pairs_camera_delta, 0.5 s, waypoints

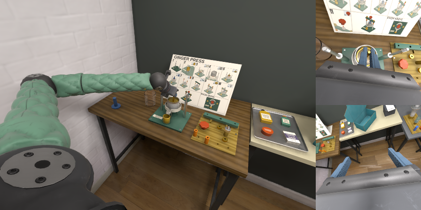R 683 239 -1, 33 13 93, 88 32 -36, 110. L 99 -64 889, 47 25 84, 76 37 -54, 9. Base. Head 41 35. Camera 614, 0 -82 -58

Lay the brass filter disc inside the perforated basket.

R: position x=+1 y=+0 z=+0 rotation rx=-0.2 ry=+0.0 rz=+0.0 | L: position x=+1 y=+11 z=+7 rotation rx=-0.5 ry=-0.4 rz=-0.2 grip=-9 | base forward=+0 left=+0 turn_left=+0.0
